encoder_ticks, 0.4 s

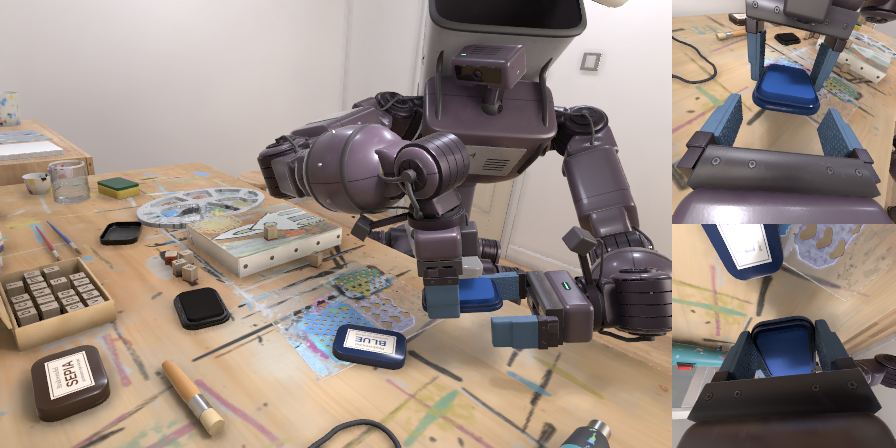R joints 109 62 -44 84 86 -96 -36, 844 -194 98, 0 23 -97, -99 16 3, 70. L joints 101 19 -19 61 98 -71 115, 854 -124 84, -14 -96 -23, -99 13 2, 94. Torso joints 30. Camera 1346 -337 382, -93 -1 -37, -3 100 6
3289,2750,1544,3003,3029,955,1639,70,3195,2270,1834,2738,3168,1237,3356,94,30

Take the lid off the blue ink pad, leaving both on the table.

3265,2822,1546,2975,3029,952,1644,60,3181,2311,1857,2762,3187,1201,3362,94,30
